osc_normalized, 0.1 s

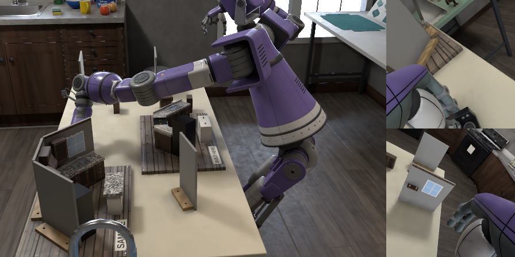R 346 -428 288, 0 0 -100, 98 17 0, 73, tips 15 3 124, 24 91 126, 7 91 125, -10 40 66. L 600 349 26, 0 -1 -100, 36 -93 1, 3, tips 15 -36 124, 24 -52 125, 7 -54 125, -10 -40 60. Base. Camera -326 1585 831, 32 -84 -44, -93 -36 1

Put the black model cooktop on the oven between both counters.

[0.000, 0.000, 0.000, 0.000, 0.000, 0.000, -0.52, 0.000, 0.000, 0.000, 0.000, 0.000, 0.000, 0.000, 0.000, 0.000, 0.000, 0.000, 0.000, -0.001, -0.001, 0.027, 0.000, 0.000, 0.000, 1.00, 0.000, 0.000, 0.000, 0.000, 0.000, 0.000, 0.000, 0.000, 0.000, 0.000, -0.006, -0.009, 0.000, 0.000, 0.000]
